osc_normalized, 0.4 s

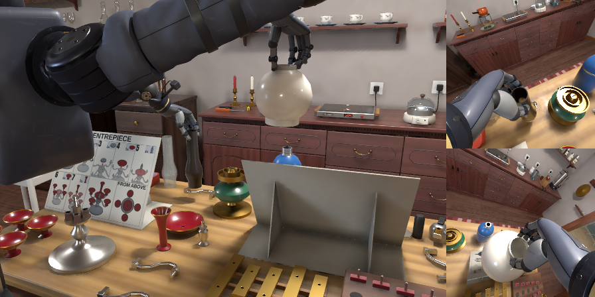R 560 -259 508, 3 6 -100, 97 -22 1, 49, tips 15 13 124, 21 76 125, 4 77 126, -13 70 122, -28 73 109. L 633 142 248, 8 -43 -90, -98 -18 0, 34, tips 15 -23 124, 21 -71 125, 4 -73 125, -12 -66 122, -28 -68 110. Base. Camera -259 -712 571, 75 60 -29, 62 -78 -2

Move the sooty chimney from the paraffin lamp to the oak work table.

[0.000, 0.000, 0.000, 0.000, 0.000, 0.000, 0.28, 0.000, 0.000, 0.000, 0.000, 0.000, 0.000, 0.000, 0.000, 0.000, 0.000, 0.000, 0.000, 0.000, 0.000, 0.000, 0.002, -0.004, -0.269, 0.000, 0.000, 0.000, 0.59, 0.000, 0.000, 0.000, 0.000, 0.000, 0.000, 0.000, 0.000, 0.000, 0.000, 0.000, 0.000, 0.000, 0.000, 0.000, 0.000, 0.000, 0.000]
